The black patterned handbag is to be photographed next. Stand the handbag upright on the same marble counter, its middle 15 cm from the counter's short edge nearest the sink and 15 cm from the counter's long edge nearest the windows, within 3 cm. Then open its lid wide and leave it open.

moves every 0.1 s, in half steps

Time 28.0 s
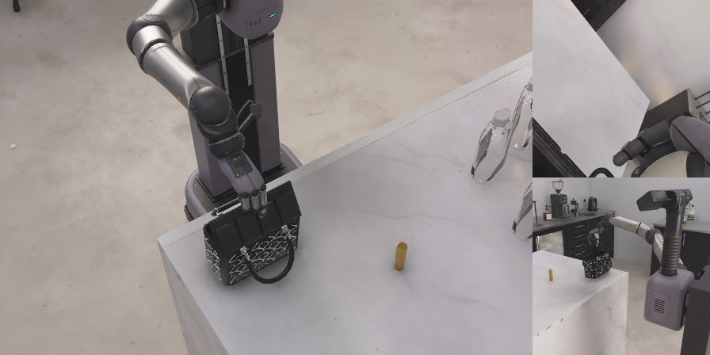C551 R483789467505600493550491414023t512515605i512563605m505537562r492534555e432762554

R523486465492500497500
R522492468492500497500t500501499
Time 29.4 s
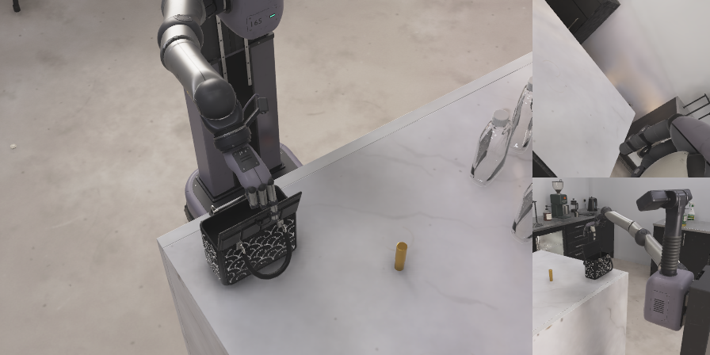C551 R486777463507599488550486414050t512497605i512583605m505537562r492534555e446761554

R483406562e447454525
R487438548
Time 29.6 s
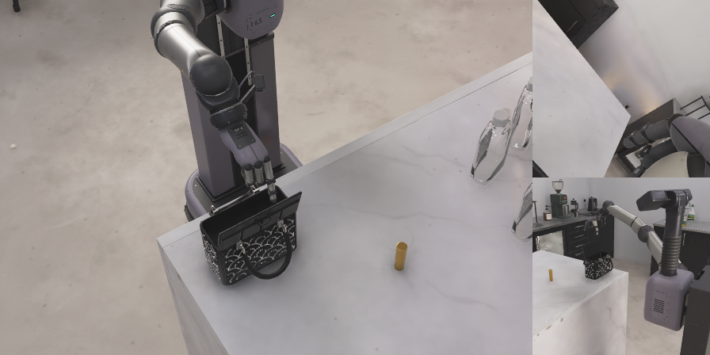C551 R485768468507599488550486414059t512491603i512588604m505537562r492534555e442756556

R493470526
hold
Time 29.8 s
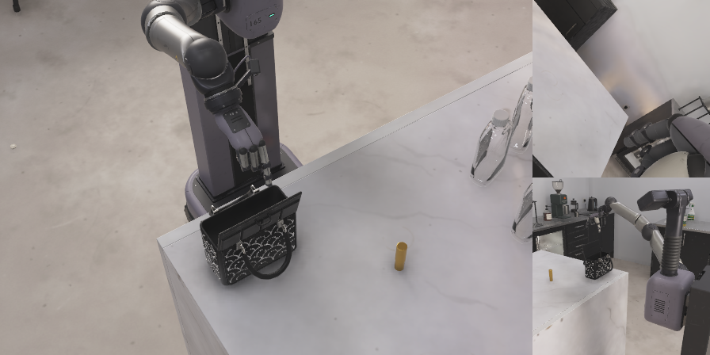C551 R483764471507599487550486414060t512490603i512589604m505537562r492534555e439754557

hold
hold
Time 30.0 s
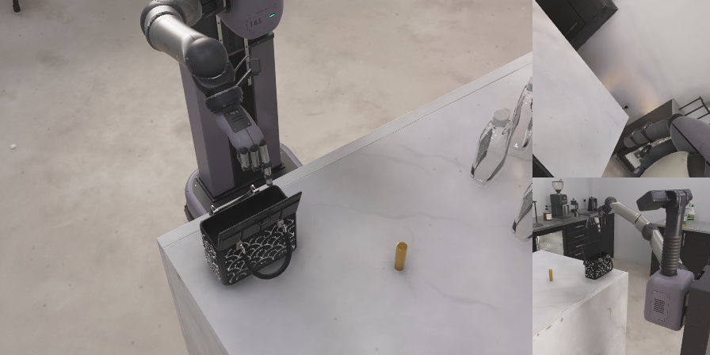C551 R484764471507599488550486414060t512490603i512589604m505537562r492534555e439754557

hold
hold
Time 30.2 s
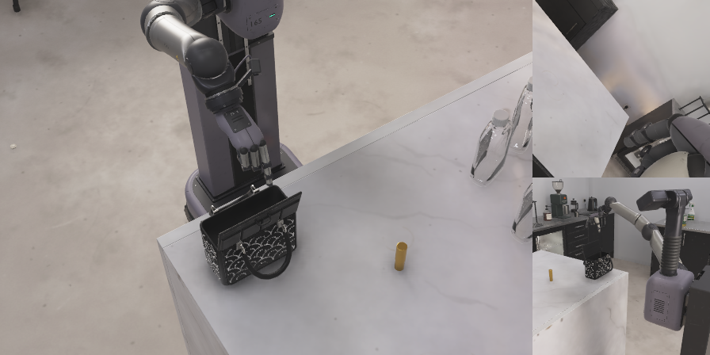C551 R484764471507599488550486414060t512490603i512589604m505537562r492534555e439754557

hold
hold
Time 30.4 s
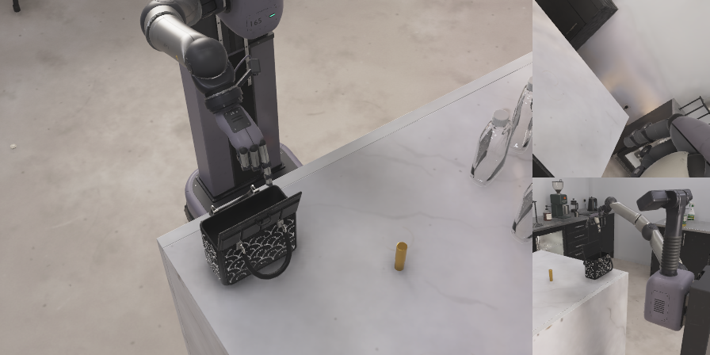C551 R484764471507599488550486414060t512490603i512589604m505537562r492534555e439754557

hold
hold
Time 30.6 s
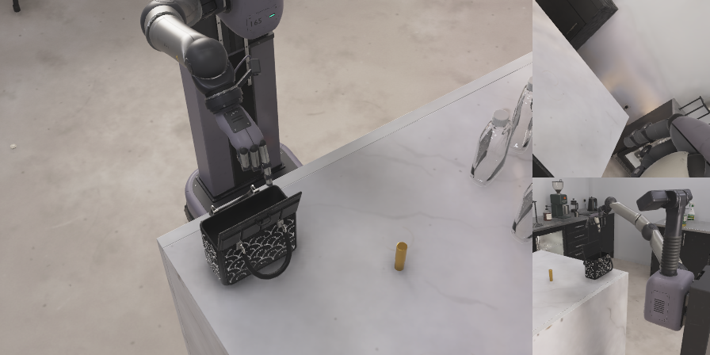C551 R484764471507599488550486414060t512490603i512589604m505537562r492534555e439754557

hold
hold
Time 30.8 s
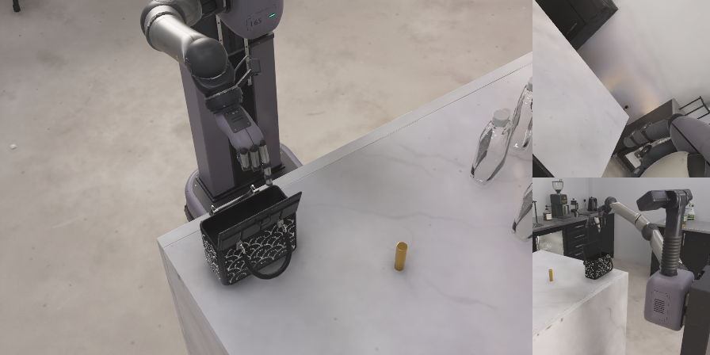C551 R484764471507599488550486414060t512490603i512589604m505537562r492534555e439754557

hold
hold
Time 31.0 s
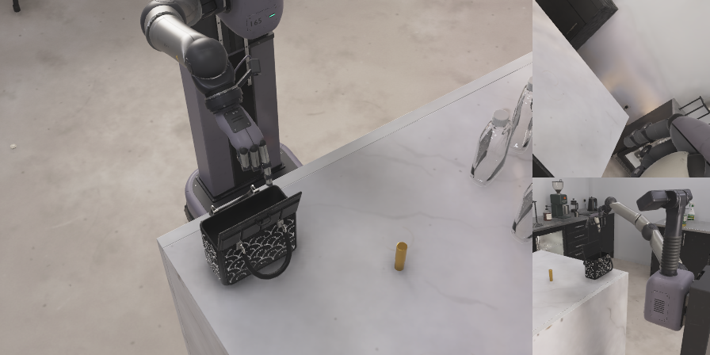C551 R484764471507599488550486414060t512490603i512589604m505537562r492534555e439754557

done
